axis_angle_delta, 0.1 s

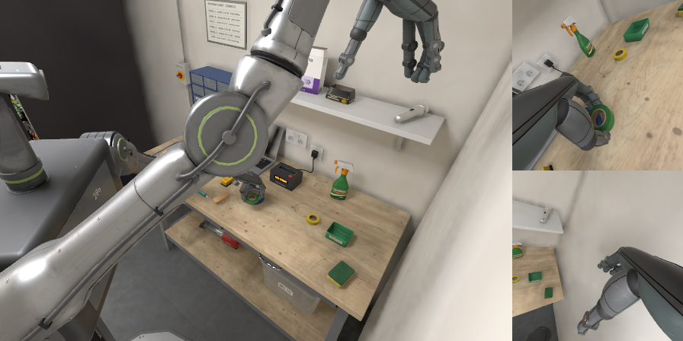R 710 22 821, 0 0 -100, 100 0 0, 114, tips 18 -13 147, 25 124 148, 5 125 149, -15 125 145, -33 123 122. L 544 516 85, -1 0 -100, -97 -25 1, 53, tips 18 -21 148, 29 -91 149, 7 -92 149, -12 -51 66, -26 -50 60. Camera 439 -445 957, 10 80 -59, 99 -11 2

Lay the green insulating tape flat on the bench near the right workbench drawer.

right position: 0.0 0.0 0.0; rotation: 0.83 -0.50 0.27 0.1
left position: 4.4 -4.4 -1.3; rotation: -0.01 0.01 1.00 4.0; gripper: 3.8; thumb: 0.2 -2.7 -0.6; index: -0.1 1.4 -0.2; middle: -0.1 1.5 -0.4; ring: 0.0 0.0 0.0; little: 0.0 0.0 0.0
